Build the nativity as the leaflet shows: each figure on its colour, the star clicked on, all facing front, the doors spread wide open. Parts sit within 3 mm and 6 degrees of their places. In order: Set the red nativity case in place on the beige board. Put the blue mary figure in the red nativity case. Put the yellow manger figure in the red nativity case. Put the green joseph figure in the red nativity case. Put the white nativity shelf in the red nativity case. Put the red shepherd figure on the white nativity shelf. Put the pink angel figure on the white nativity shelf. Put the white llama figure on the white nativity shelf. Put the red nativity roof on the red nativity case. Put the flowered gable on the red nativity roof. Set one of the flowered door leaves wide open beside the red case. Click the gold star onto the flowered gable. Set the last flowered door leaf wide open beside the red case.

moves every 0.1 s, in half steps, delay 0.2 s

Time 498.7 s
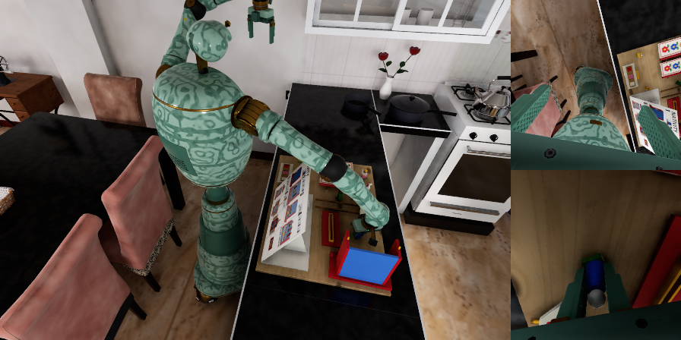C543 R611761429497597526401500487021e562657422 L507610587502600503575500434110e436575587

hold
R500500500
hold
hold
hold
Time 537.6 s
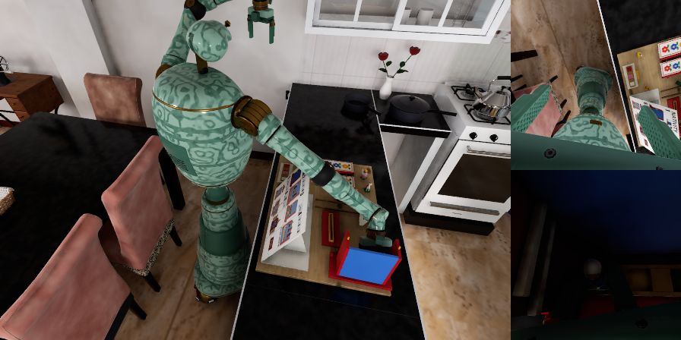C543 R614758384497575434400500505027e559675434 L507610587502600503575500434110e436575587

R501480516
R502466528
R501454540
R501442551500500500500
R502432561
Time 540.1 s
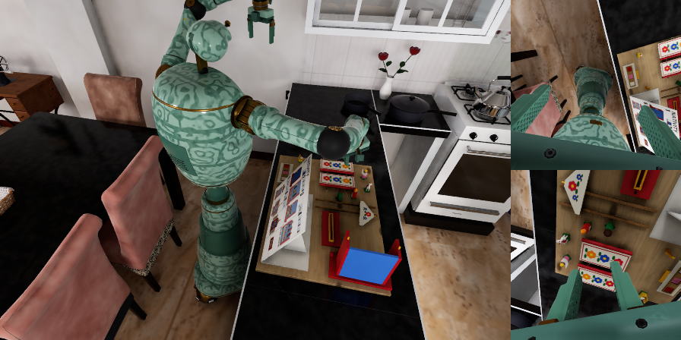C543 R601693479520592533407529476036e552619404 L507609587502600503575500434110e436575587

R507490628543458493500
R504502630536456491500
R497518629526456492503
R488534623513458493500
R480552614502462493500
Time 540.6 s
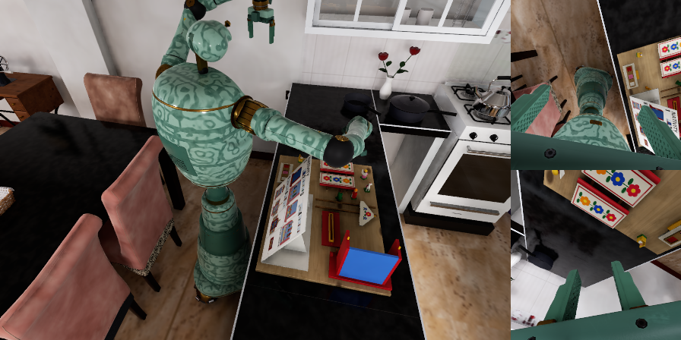C543 R602691511505572569422546458042e563636416 L507609587502600503575500434110e436575587

R471566604492464494500
R460580589483468494503e527556603
R453588576476472495500
R448594565470476495500
R443600556469478496500
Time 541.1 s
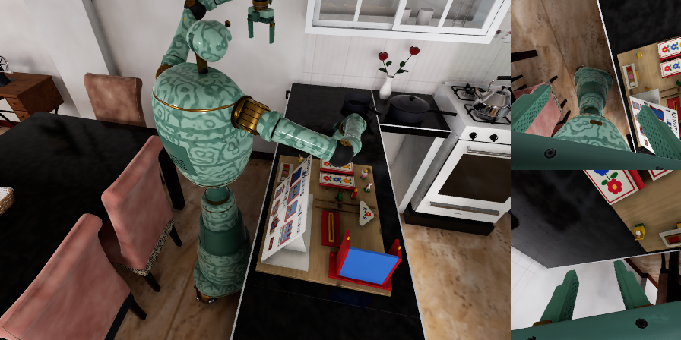C543 R594708538485576564442545432045e571654442 L507610587502600503575500434110e436575587

R442602549466480496500
R438602542462484497500
R438602536462486497500
R437600532462486497500
R441588525466488499500
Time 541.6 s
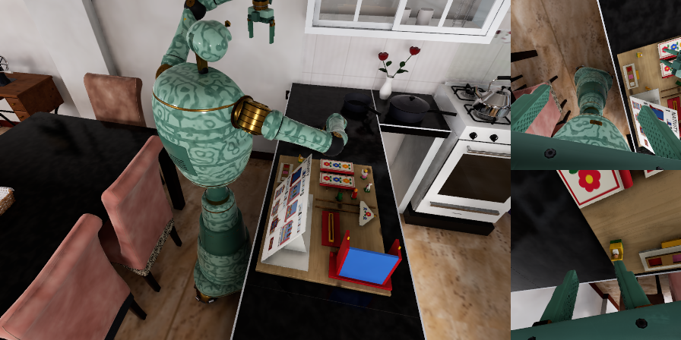C543 R579735552477591534457522412045e569665470 L507610587502600503575500434110e436575587

R453568519473492498500
R470544512482494498500
hold
hold
hold
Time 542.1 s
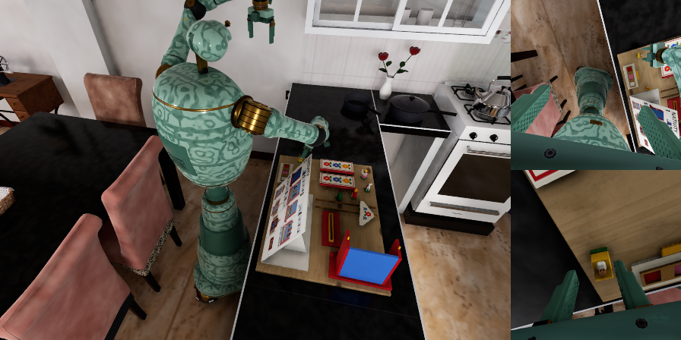C543 R567753558476597508465500406045e559672490 L507610588502600503575500434110e436575587

hold
R492508497
R483518494501500501500
R482530495
R487536498
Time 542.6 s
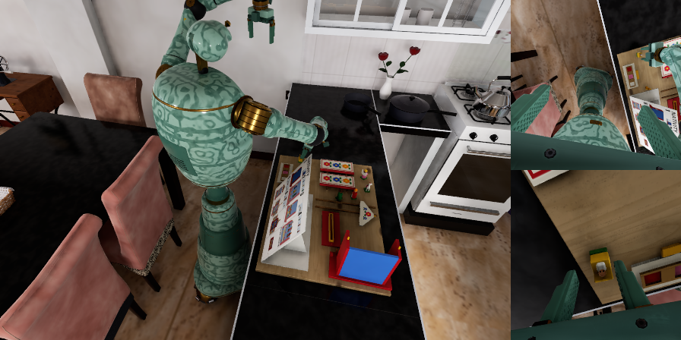C543 R566755557476597509465500406045e559673489 L507610588502600502575500434110e436575587

R490528501
R494514503
R499506501
hold
hold
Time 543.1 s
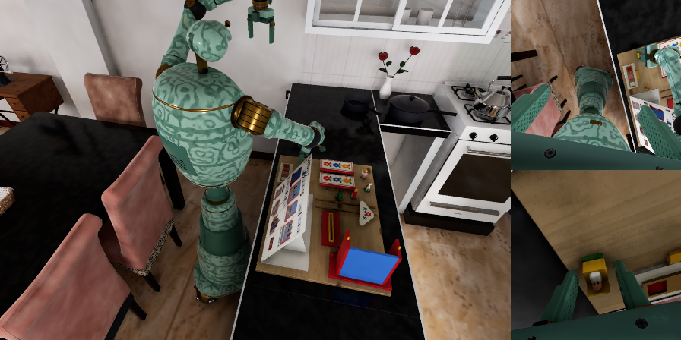C543 R564761557475596509465500406045e556676491 L507610588502600502575500434110e436575587

R500498500500498500473
hold
hold
hold
R499496499
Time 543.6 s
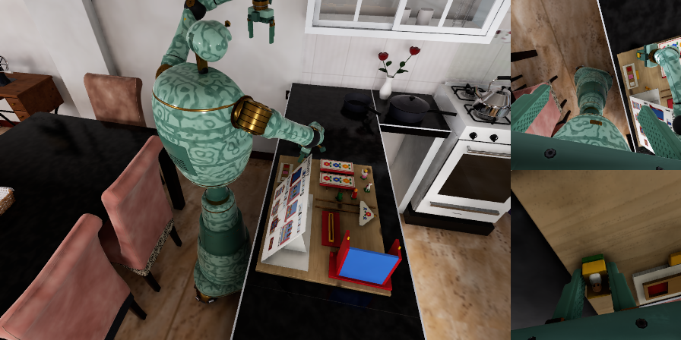C543 R564761557475596509466500406025e556676491 L507610587502600502575500434110e436575587

R499484499
R501472499501500499490e520482487
R501466499
R500468500
R499482499499500501500
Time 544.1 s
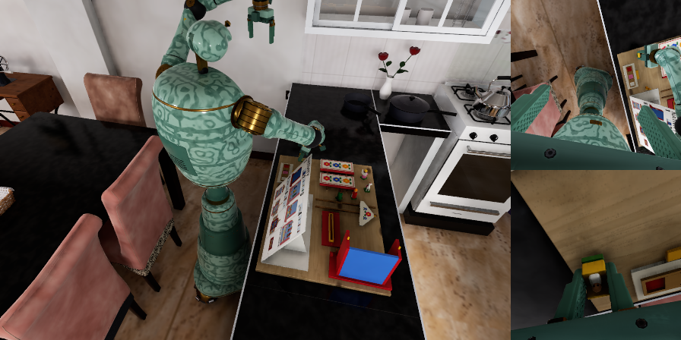C543 R564757557476597510466501406025e559673489 L507610587502600502575500434110e436575587

hold
hold
hold
R500498500
hold
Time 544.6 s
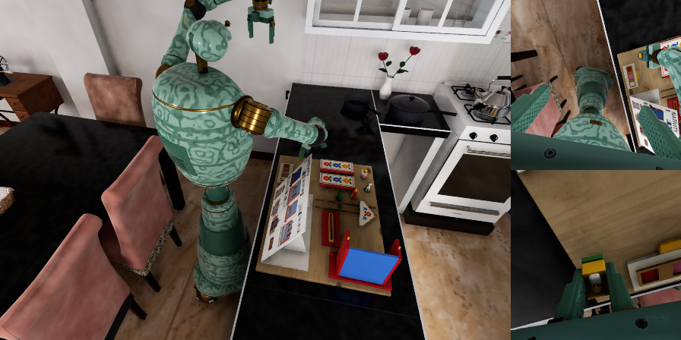C543 R564754557475597509466500406025e560672488 L507610587502600503575500434110e436575587

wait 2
R519484482503506489500
R542468463508512476500
R564452443511516468500
R576444429513516461500
R582440421514512457500
R582440418514508454500
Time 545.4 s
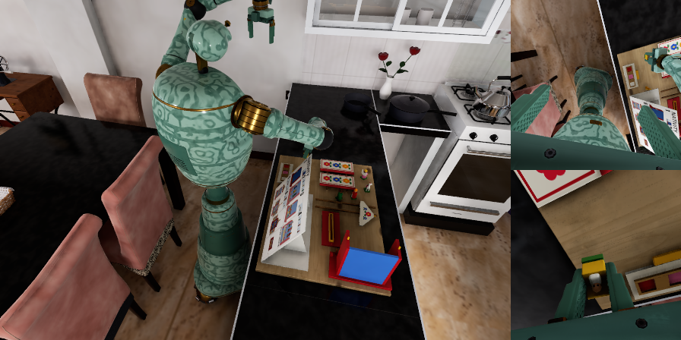C543 R574747548495599516459513410025e569665470 L507610587502600502575500434110e436575587

R581442414512502454500
R578442411509496454500
R577446407509488454500
R574450404507482455500
R569456398503474459500
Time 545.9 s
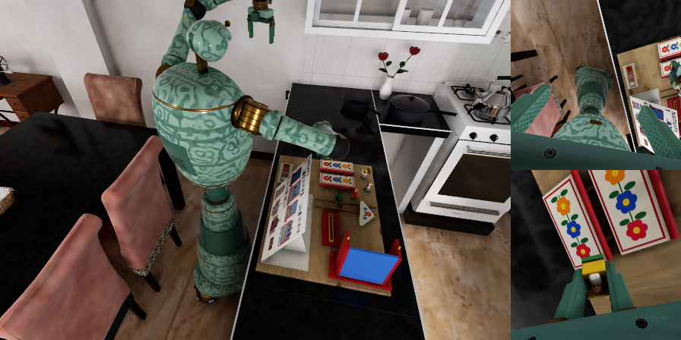C543 R595731526535590527468539414025e571654441 L507610587502600502575500434110e436575587

R561462395500468462500
R552472392497464465500
R544480388494460470500
R534490384490454477500
R526498383485452481500
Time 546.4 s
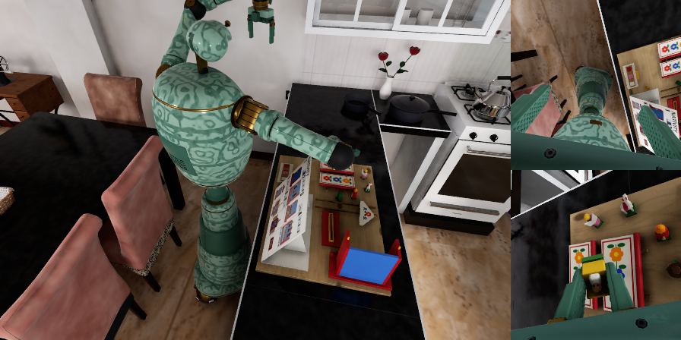C543 R611722498555573541507545411025e563640416 L507610587502600502575500434110e436575587

R516510385482450487500
R508518386478450494500
R501522392476452498500
R495524401474456502500
R489530403472456505500
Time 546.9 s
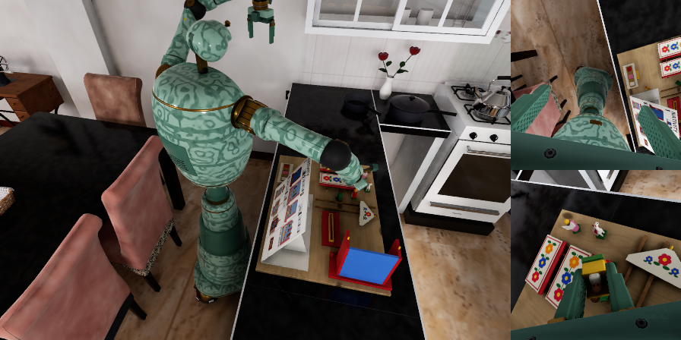C543 R617723468544574551551527418025e556629407 L507609587502600502575500434110e436575587

R485536396466456510500
R483540390460456513500
R479542389457458515500
R478542394456462514500
R480540402456466514500
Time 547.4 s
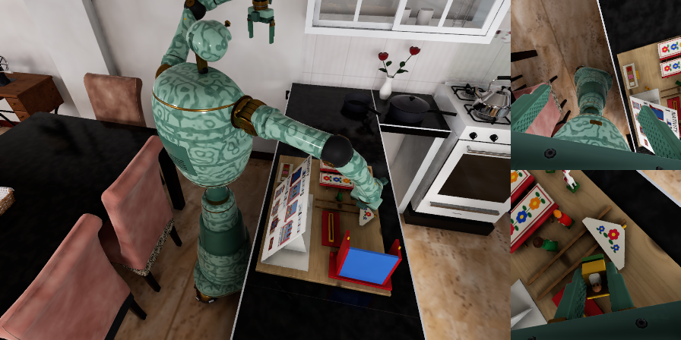C543 R613732441519590540579510440025e557629409 L507610587502600503575500434110e436575587

R481538409456470514500
R481536412454474515500
R482534416454476512500
R482532419453478511500
R484528433459482508500
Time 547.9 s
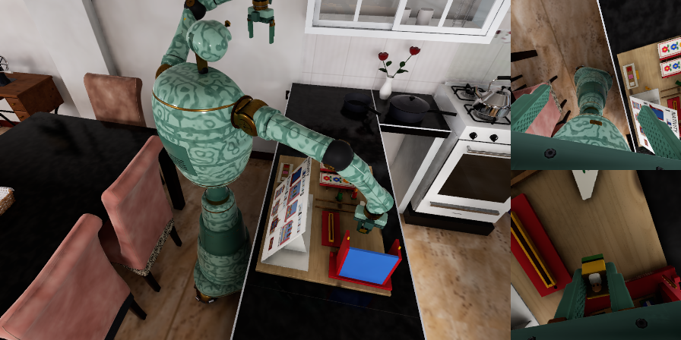C543 R608743415499600503593502463025e559636411 L507609587502600503575500434110e436575587

R488522449469486507500
R494514470481492504500
R497506491
hold
R498500504500500500500
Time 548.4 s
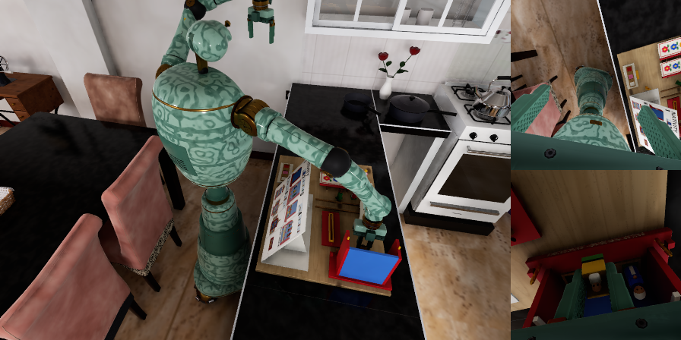C543 R605749401494597475597500475025e560642412 L507610587502600503575500434110e436575587

hold
hold
hold
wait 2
R499500501
hold
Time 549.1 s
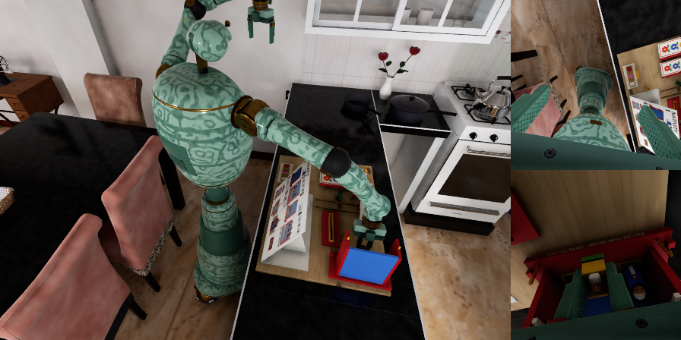C543 R605749401493597475597500475025e560642412 L507610587502600503575500434110e436575587

hold
R499500499
R495504486
R491508470
R490512457501498499500
R489516453
R489514456
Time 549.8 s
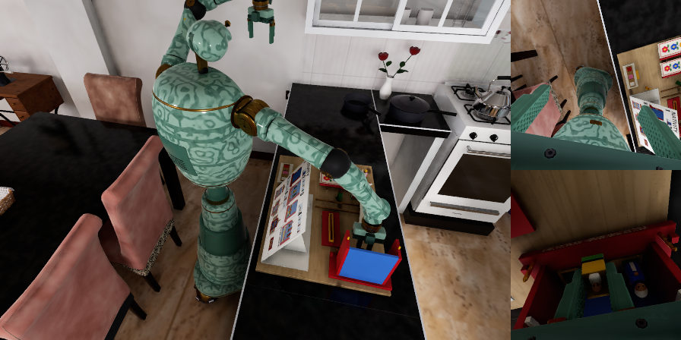C543 R604751396494597475597500475025e559643412 L507610587502600502575500434110e436575587

R491510467
R495504480
hold
hold
hold
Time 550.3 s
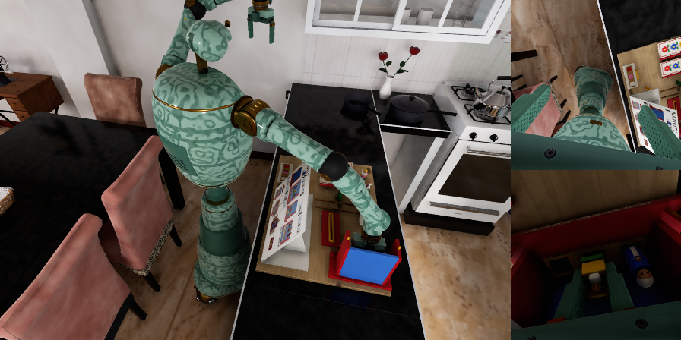C543 R602753389494597475597499476025e558646412 L507610587502600503575500434110e436575587

R500500500
R500504497
R499508496501500499500
R499510496
R499508496
R499508496
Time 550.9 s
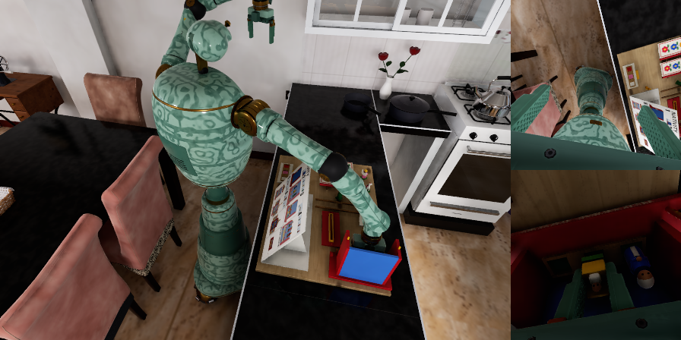C543 R602755388495597476597499476025e558647412 L507610587502600503575500434110e436575587

R499510499
R500512500
R500510500
R500508500
R499506501
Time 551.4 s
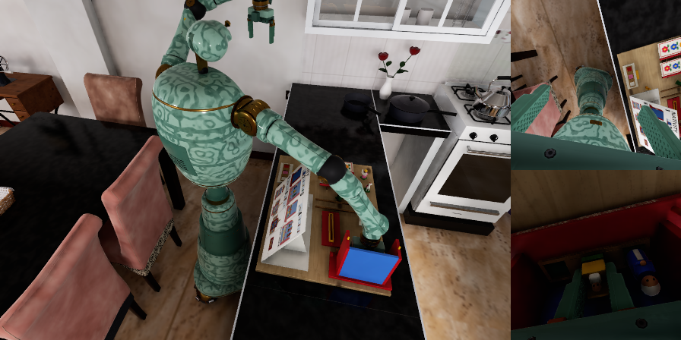C543 R602758387495597476597499476025e558651413 L507610587502600503575500434110e436575587

R499504501
hold
hold
R500500500501500499510
R500500500501500499507
hold
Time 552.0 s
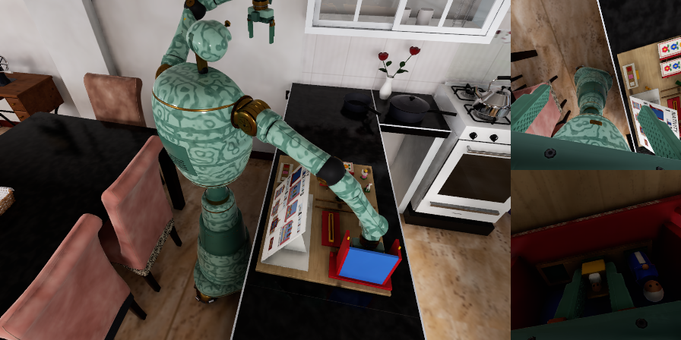C543 R602759387495597475597499476025e558651413 L507610587502600503575500434110e436575587

hold
hold
hold
R500490503
R501474507
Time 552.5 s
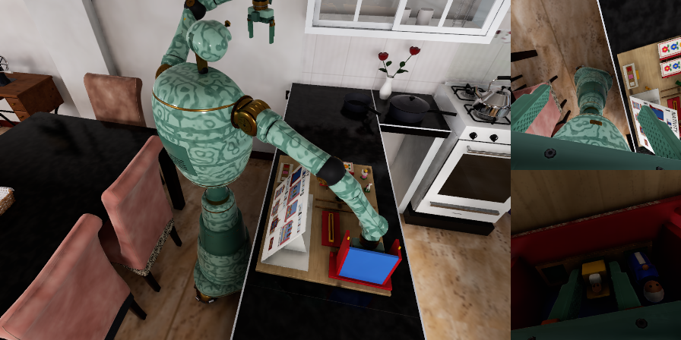C543 R602759387495597476597499476032e558652413 L507610587502600503575500434110e436575587

R502454511
R502438514
R506426524501504501500
R511420539504508499500
R517428563509520495500
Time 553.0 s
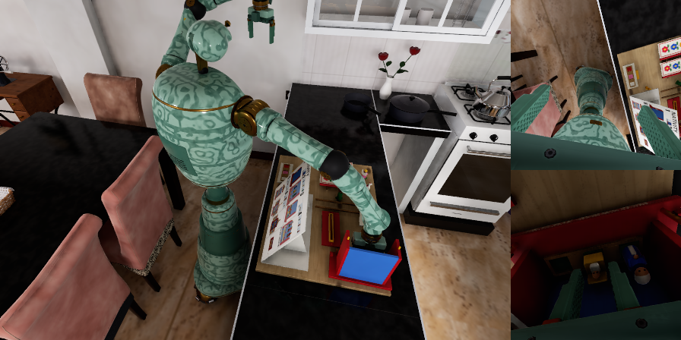C543 R603748390496597476597498476032e559638411 L507610587502600503575500434110e436575587

R528446592516534491500
R535460612520544489500
R539464622523550490500
R539462625526552490500
R535460626526552492500
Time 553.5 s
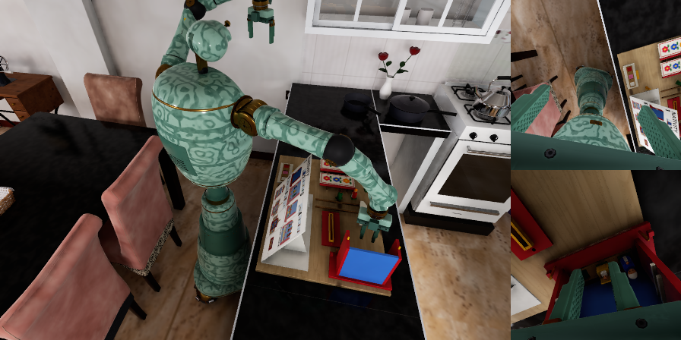C543 R609733412497599489587496450032e559628411 L507610587502600503575500434110e436575587

R531464627526554495500
R523474631525554501500
R512486628523554504503
R501498622517554506500
R489506611510552507504
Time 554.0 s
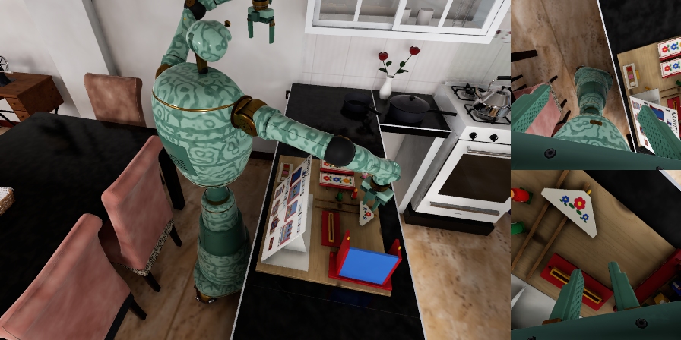C543 R617724445501599512553510416032e561634413 L507609587502600503575500434110e436575587

R479508598501550507500
R473518585496546504500
R467536579490542504500
R463560575487530504504
R464582567486514502500
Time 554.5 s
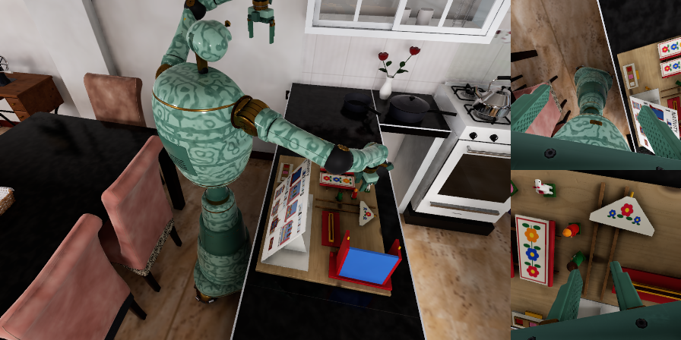C543 R613727472501599514510514402036e563648419 L507609587502600503575500434110e436575587

R467588553484502501500
R476574536486494499500
R484548521490494498500
R493520507
hold
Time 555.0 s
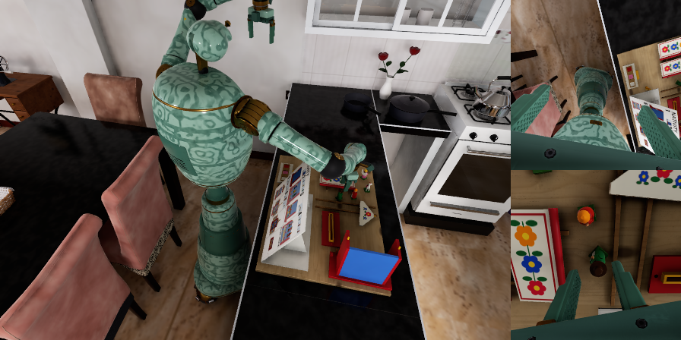C543 R605747486500600501503501400040e564664433 L507610588502600503575500434110e436575587

hold
hold
hold
hold
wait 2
R496508490
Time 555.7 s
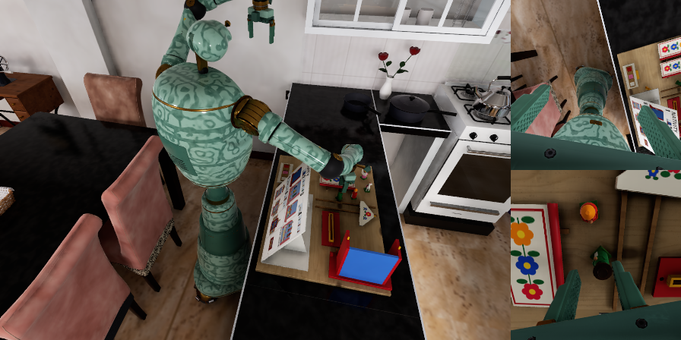C543 R605748487500600500503500400040e564665433 L507610587502600503575500434110e436575587

R492520486
R492536488501498501500
R496546496
R499548499500500500500
R499540499
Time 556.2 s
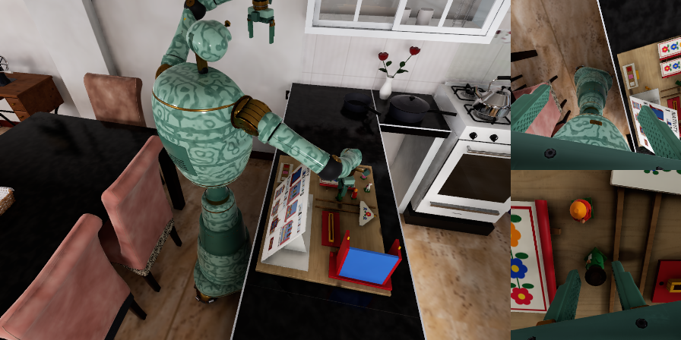C543 R604755485500600501504501400040e563668434 L507609587502600503575500434110e436575587

R499526499
R497514500
hold
R500500500
hold
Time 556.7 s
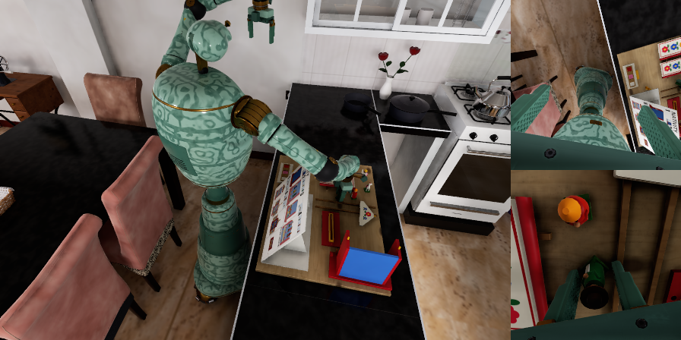C543 R604761484500600500503500400040e562671436 L507609587502600503575500434110e436575587

R500498500500500500475
hold
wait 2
R500496500
R500484500
R500472500
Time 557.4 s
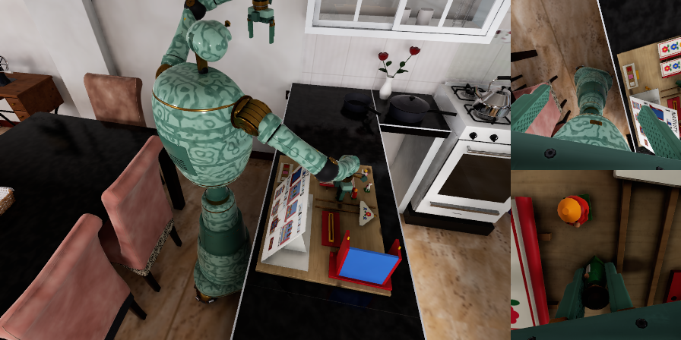C543 R604761484500600500503500400023e562671436 L507610587502600503575500434110e436575587

R500466500
R499470501
R500482500
hold
R499498499
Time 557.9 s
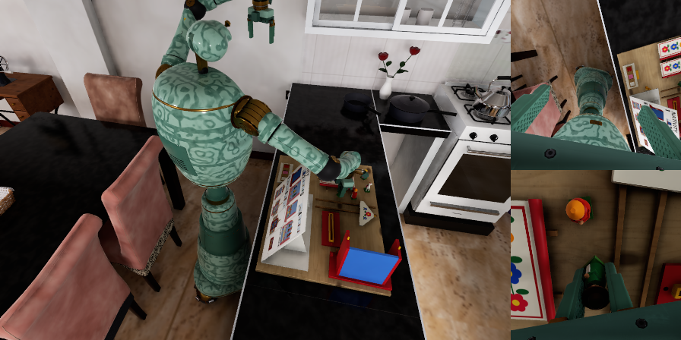C543 R604755484500600500503500400023e563667433 L507610587502600503575500434110e436575587

hold
R499498496500496500500
R501496475501482501500
R502494449503464503500
R504492425506446503500
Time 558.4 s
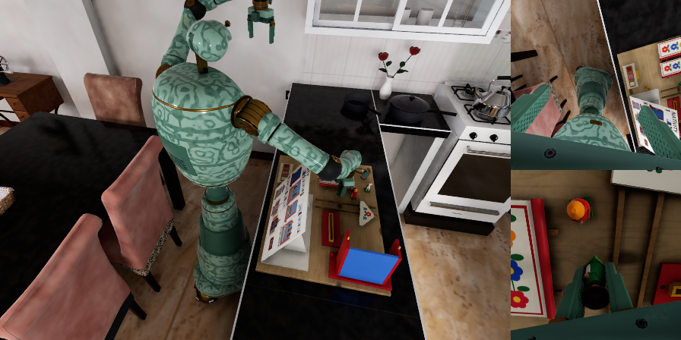C543 R604754482500600501509501400023e563666432 L507610588502600502575500434110e436575587

R506490410506436503500
R505490403504432502500
R505490400503432500500
R505490400501432499500
R507488398500432497500
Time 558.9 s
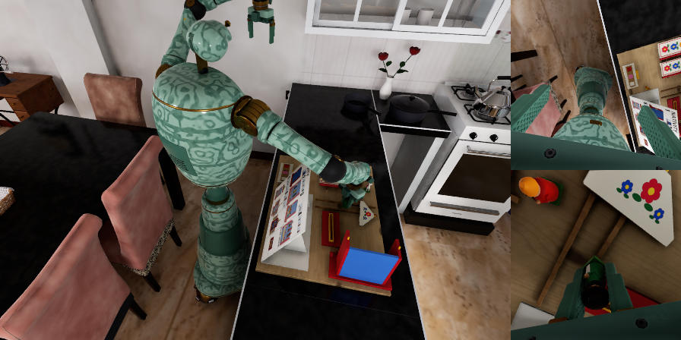C543 R605752459498600503561504421023e561655420 L507610587502600502575500434110e436575587

R508490400497434497500
R506496407494440497500
R505514432494456497500
R503530459497472497500
R499536482499486499500
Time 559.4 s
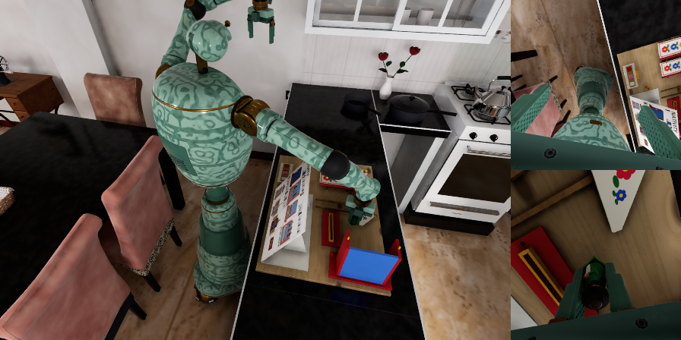C543 R607752436500600500593500463023e560647414 L507609587502600502575500434110e436575587

R499530493
R500518500
hold
hold
hold
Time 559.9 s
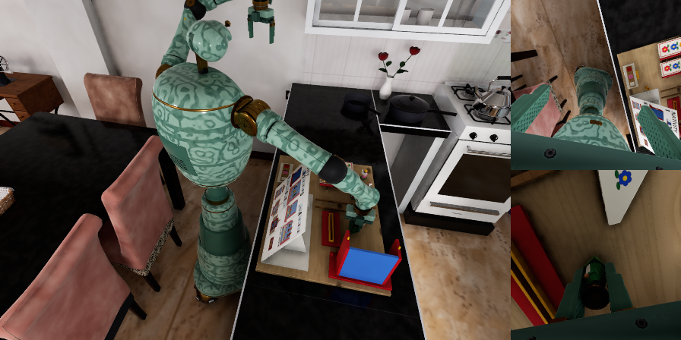C543 R608758433501600500595499469023e559652415 L507610587502600503575500434110e436575587

R499500501
R499506501
R499510499
R499510499
R500510500
R499510501
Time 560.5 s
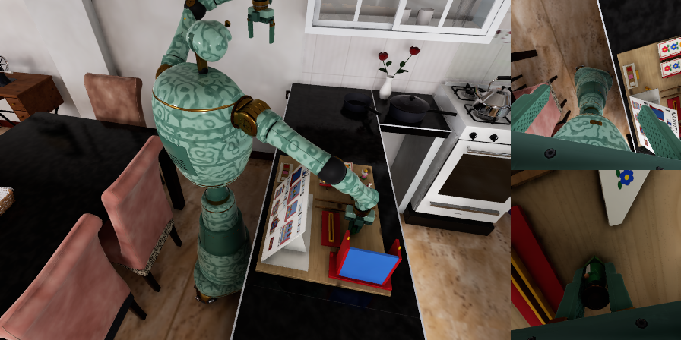C543 R607760433500600500595499469023e559654416 L507610587502600503575500434110e436575587

R499510501
R500510500
R500498500
hold
R501500499
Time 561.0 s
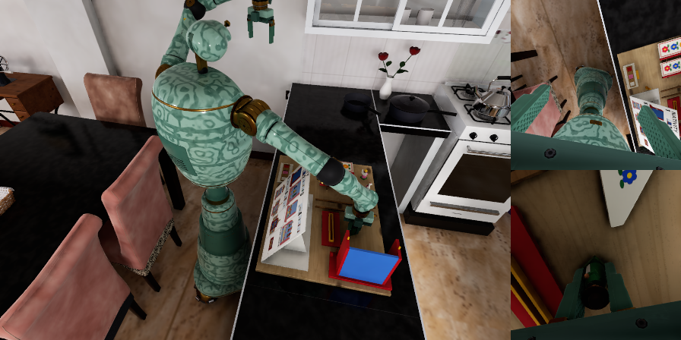C543 R607761434501600500595499469023e559655416 L506609587502600502575500434110e436575587

hold
hold
hold
R500500500500500500510
R500500500500500500507
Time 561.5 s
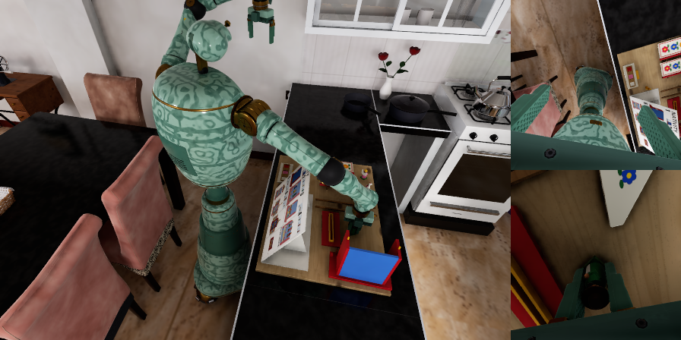C543 R607762433501600500595499469023e559655416 L507610587502600503575500434110e436575587

hold
hold
hold
R500486500
R500468500
R500452500
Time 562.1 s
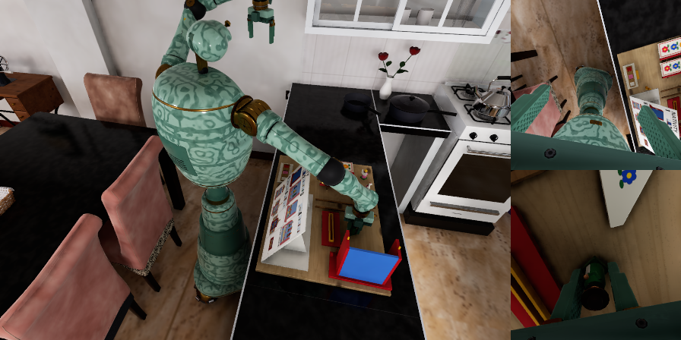C543 R608761433501600500595499469030e559655416 L507610587502600503575500434110e436575587

R499444501
R508438512496510498500
R522438523493522495500
R538442541489538494500
R550444554485552490500
